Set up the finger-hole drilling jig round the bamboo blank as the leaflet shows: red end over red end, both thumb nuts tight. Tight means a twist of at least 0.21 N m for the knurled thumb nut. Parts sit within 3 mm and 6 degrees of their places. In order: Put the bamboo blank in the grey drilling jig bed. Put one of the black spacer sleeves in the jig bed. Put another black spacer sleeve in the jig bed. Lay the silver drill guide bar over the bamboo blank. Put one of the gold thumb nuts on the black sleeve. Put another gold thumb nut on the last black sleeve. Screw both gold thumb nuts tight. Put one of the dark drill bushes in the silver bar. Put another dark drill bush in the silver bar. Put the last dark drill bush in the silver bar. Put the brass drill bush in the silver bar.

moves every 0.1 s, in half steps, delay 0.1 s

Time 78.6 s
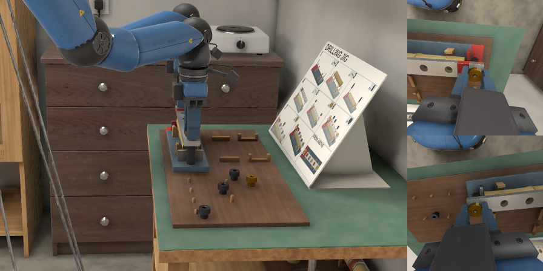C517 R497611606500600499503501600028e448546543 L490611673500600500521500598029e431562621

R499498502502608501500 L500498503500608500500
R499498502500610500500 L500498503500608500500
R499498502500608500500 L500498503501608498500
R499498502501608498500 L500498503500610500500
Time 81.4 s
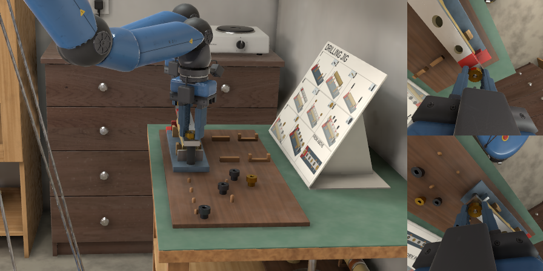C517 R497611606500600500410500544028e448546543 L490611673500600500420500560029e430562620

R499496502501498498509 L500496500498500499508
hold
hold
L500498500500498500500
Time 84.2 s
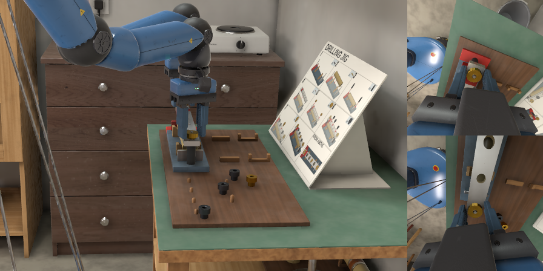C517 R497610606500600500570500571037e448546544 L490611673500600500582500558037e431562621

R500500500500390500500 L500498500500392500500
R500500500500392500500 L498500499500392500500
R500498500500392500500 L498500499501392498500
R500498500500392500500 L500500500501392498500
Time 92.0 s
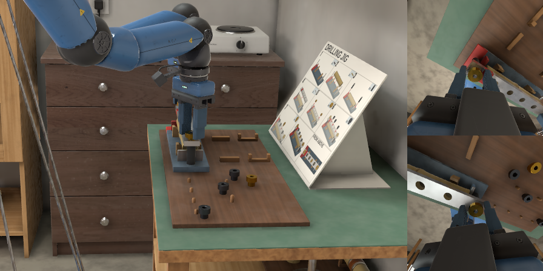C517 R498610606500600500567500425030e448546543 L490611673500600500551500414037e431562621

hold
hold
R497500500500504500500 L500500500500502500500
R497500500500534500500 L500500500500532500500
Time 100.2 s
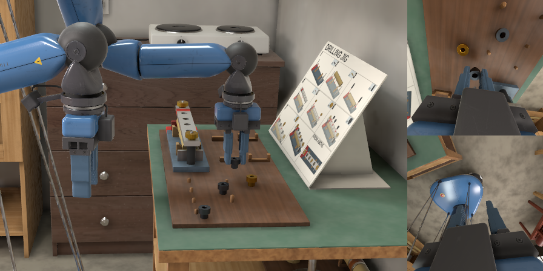C517 R456599497500600500497500400046e378556505 L522617595500600500401500487023e442560606

L463452567
L455468581
L452478589
L450484592
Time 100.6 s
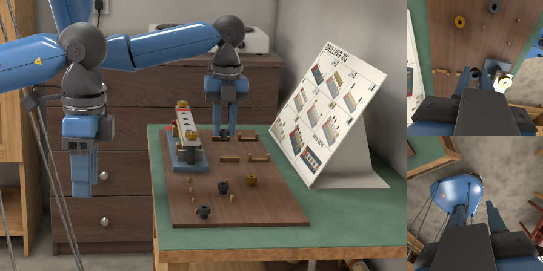C517 R456599497500600500497500400046e378556505 L512607612500600500401500487023e433562609

L450486592
L450486592
L450488592
L449494589
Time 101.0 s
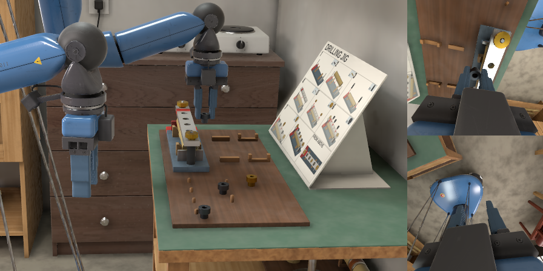C517 R456599497500600500497500400046e378556505 L502604630500600500401500487023e426563611

L454502583
L467516560
L481524533
L492518514
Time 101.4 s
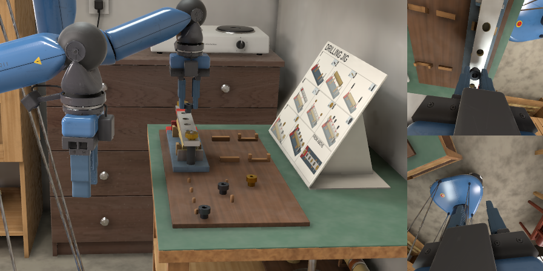C517 R456599497500600500497500400046e378556505 L493606645500600500401500487023e423563611

hold
hold
hold
L500508503
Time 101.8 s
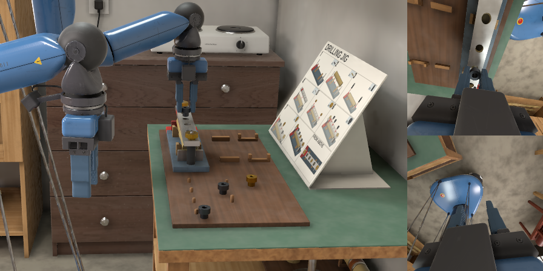C517 R456599497500600500497500400046e378556505 L493607646500600500401500487023e422563611

L500518503
L500522503
L500522500
L500514500
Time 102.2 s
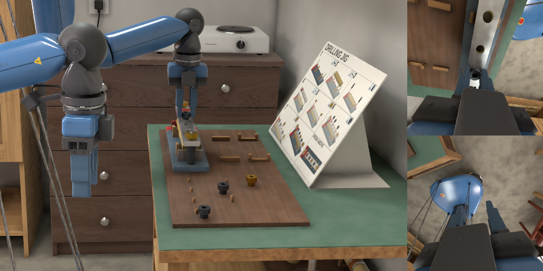C517 R456599497500600500497500400046e378556505 L493612646500600500401500487023e422563611

hold
hold
hold
L500502500500500500519
hold
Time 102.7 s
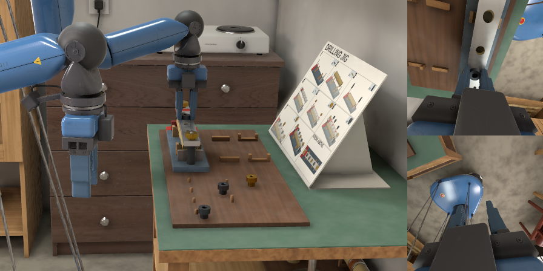C517 R456599497500600500497500400046e378556505 L493612646500600500401500487023e422563611

hold
hold
hold
hold
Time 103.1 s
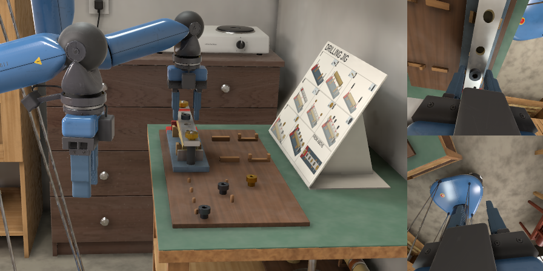C517 R456599497500600500497500400046e378556505 L493612646500600500401500487042e422563611

L500486500
L501466498
L503456482500498500500
L505458455500494500500
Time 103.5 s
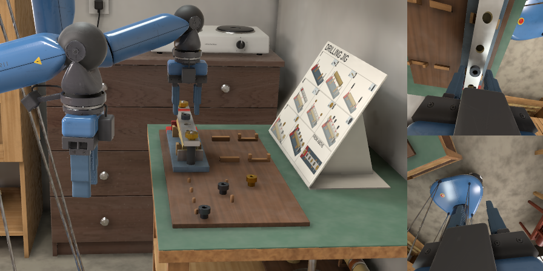C517 R456599497500600500497500400046e378556505 L493606645500600500401500487042e422563611

L508470427500492500500
L509488404500490500500
L510500392499488502500
L511506390499488502500
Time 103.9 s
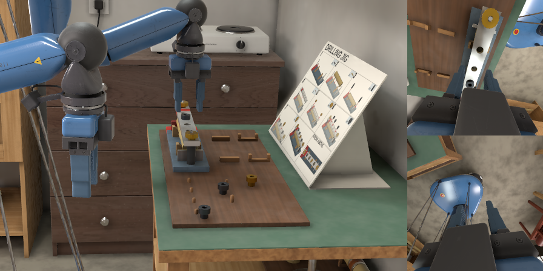C517 R456599497500600500497500400046e378556505 L495602625500600501402500479042e420564609

L514508390498488499500
L514508390498488499500
L513508392497488500500
L513508392497488500500
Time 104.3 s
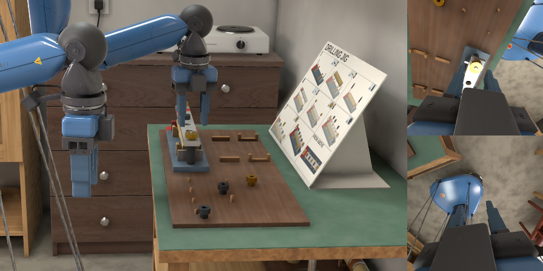C517 R456599497500600500497500400046e378556505 L499604601500600501404500470042e421563608

L512508389498488499500
L512506389498488499500
L511506390497488500500
L514508390497488500500
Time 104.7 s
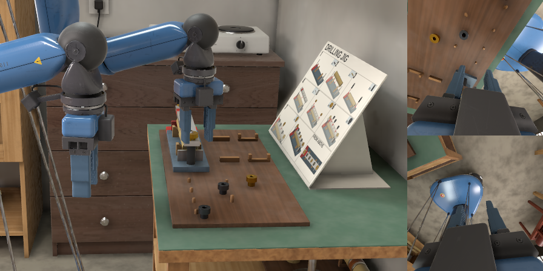C517 R456599497500600500497500400046e378556505 L501605576500600501408500462042e428563604

L514508390500488500500
L514508390500488500500
L512518396497488500500
L513532406497490500500
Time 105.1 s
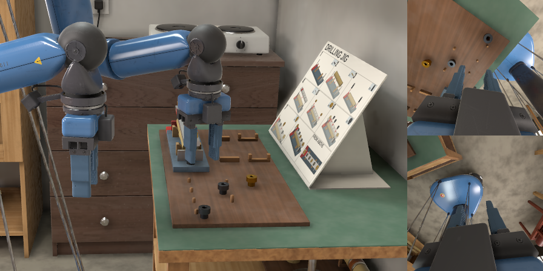C517 R456599497500600500497500400046e378556505 L504609550500600501412500453042e438560595

L508544430498492499500
L505548462
L503538485498498499500
L501518496
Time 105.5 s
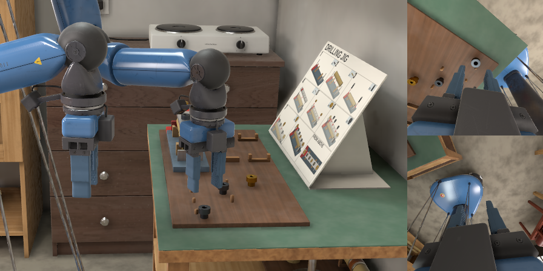C517 R456599496500600500497500400046e378556505 L506618542500600501413501450042e442558590

hold
L500500500
hold
hold
L503520500
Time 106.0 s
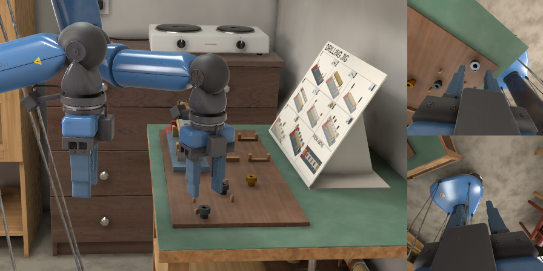C517 R456599497500600500497500400046e378556505 L505618542501600500413501450042e442558590

L503542500
L500546500
L498538499
L498522499
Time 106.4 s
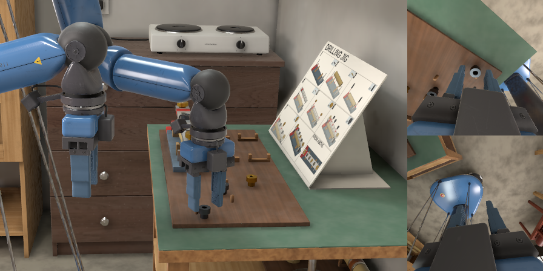C517 R456599497500600500497500400046e378556505 L506628541500600500413500450042e442558589

hold
hold
L499498502500500500460
L499500502499500502460
L500500500500500500460
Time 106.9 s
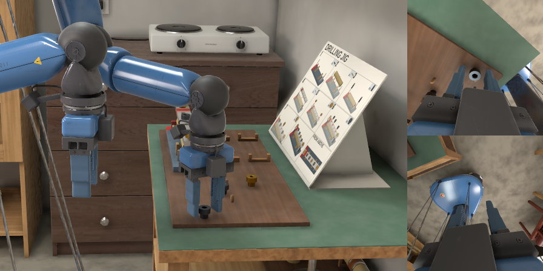C517 R456599497500600500497500400046e378556505 L506628542500600500413500450042e442558589

hold
L500498500500500500472
hold
L500496500
